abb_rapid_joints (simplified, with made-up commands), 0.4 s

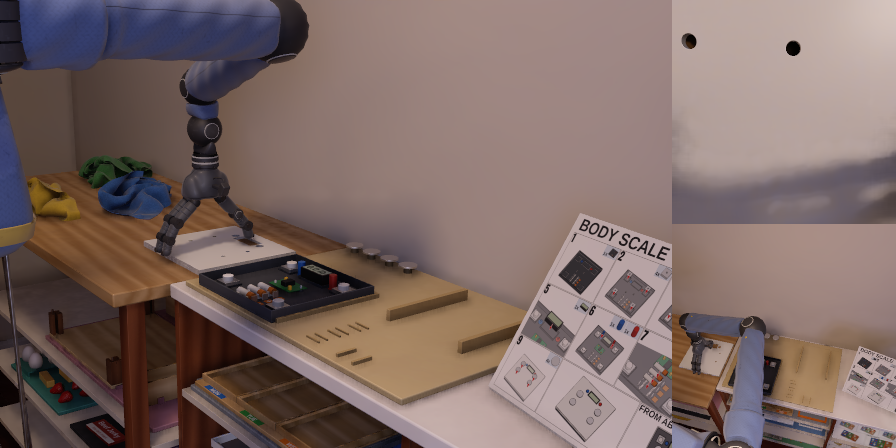R joints 89 -10 -110 76 -70 4 -3, 699 299 24, 0 0 -100, -100 0 0, 152, tips 0 -112 163, 15 109 166, -15 110 165. Torso joints 801. Base. Camera -240 -1405 588, 59 77 -26, 80 -61 2
MoveAbsJ [89.3,-10.4,-110.4,75.5,-70.0,4.1,-3.5], v10, fine, tool0;
g_MoveTo 152.3;
Set_thumb [0.0,-111.8,163.1];
Set_index [15.2,108.8,165.6];
Set_middle [-15.2,109.6,165.2];
Set_torso [800.7];
Set_base [0.0,0.0,0.0];

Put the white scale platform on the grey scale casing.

MoveAbsJ [88.6,-10.5,-110.9,75.2,-69.4,3.4,-3.7], v30, fine, tool0;
Set_thumb [0.0,-109.7,165.3];
Set_index [15.2,108.8,166.8];
Set_middle [-15.2,108.5,166.5];
